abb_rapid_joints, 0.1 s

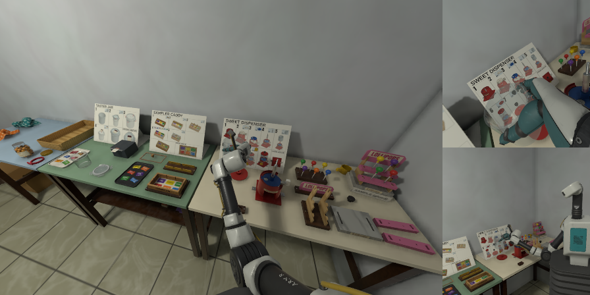R joints 30 -7 88 -41 -59 104, 665 -265 235, 85 15 -50, 17 -99 0, 96, tips 15 -14 122, 21 107 123, 4 105 125, -13 101 121, -27 96 106. Torso joints 364. Base. Camera 91 -27 681, 78 -22 -59, -27 -96 1
MoveAbsJ [30.4,-6.5,87.6,-40.5,-58.5,104.3], vmax, fine, tool0;
g_MoveTo 96.0;
Set_thumb [15.2,-13.6,122.2];
Set_index [21.2,106.7,123.3];
Set_middle [4.1,104.9,125.2];
Set_ring [-12.6,101.4,121.2];
Set_little [-27.0,96.3,106.3];
Set_torso [363.8];
Set_base [0.0,0.0,0.0];

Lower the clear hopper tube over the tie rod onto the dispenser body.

MoveAbsJ [30.1,-2.8,99.3,-36.7,-68.7,99.4], vmax, fine, tool0;
g_MoveTo 89.4;
Set_thumb [12.4,4.6,125.3];
Set_index [21.1,90.7,127.2];
Set_middle [4.0,90.6,126.2];
Set_ring [-12.4,95.5,122.2];
Set_little [-27.7,99.2,104.6];
Set_base [0.0,0.1,0.0];
